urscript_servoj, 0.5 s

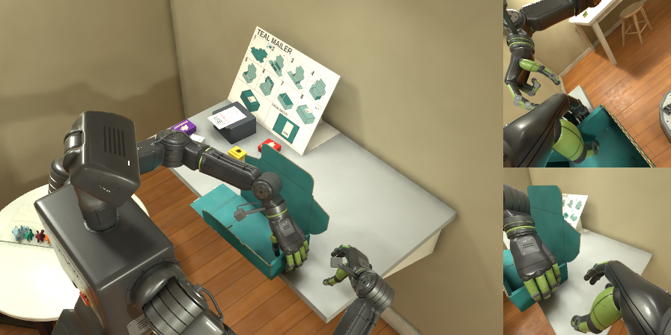R joints 24 46 -16 94 89 -68 -5, 486 -228 899, -17 54 -82, 89 44 11, 66, tips 15 6 125, 24 88 125, 6 88 125, -10 40 66, -21 39 60. L joints 70 13 -86 82 89 -55 -31, 433 -99 847, 0 2 -100, 8 100 2, 40, tips 15 -19 124, 21 -74 125, 4 -74 126, -12 -74 121, -27 -76 109. Torso joints 414. Base. Camera -168 -710 2047, 45 55 -70, 77 -64 -1
servoj([0.4274, 0.8036, -0.2708, 1.6408, 1.5572, -1.1815, -0.0841]) # right
rq_move(79) # right
set_thumb([0.015, 0.006, 0.125]) # right
set_index([0.024, 0.088, 0.125]) # right
set_middle([0.006, 0.088, 0.125]) # right
set_ring([-0.010, 0.040, 0.066]) # right
set_little([-0.021, 0.039, 0.060]) # right
servoj([1.2206, 0.2209, -1.4965, 1.4367, 1.5494, -0.9616, -0.5485]) # left
rq_move(150) # left
set_thumb([0.015, -0.019, 0.124]) # left
set_index([0.021, -0.074, 0.125]) # left
set_middle([0.004, -0.074, 0.126]) # left
set_ring([-0.012, -0.074, 0.121]) # left
set_little([-0.027, -0.076, 0.109]) # left
set_torso([0.414])
set_base([0.000, 0.000, 0.0000])

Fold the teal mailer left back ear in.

servoj([0.5166, 0.8461, -0.3269, 1.6912, 1.5521, -1.3139, -0.3326]) # right
rq_move(78) # right
set_index([0.024, 0.088, 0.126]) # right
set_little([-0.021, 0.039, 0.059]) # right
servoj([1.2629, 0.2259, -1.4679, 1.4670, 1.5675, -1.0054, -0.5143]) # left
rq_move(151) # left
set_index([0.021, -0.075, 0.125]) # left
set_middle([0.004, -0.073, 0.126]) # left
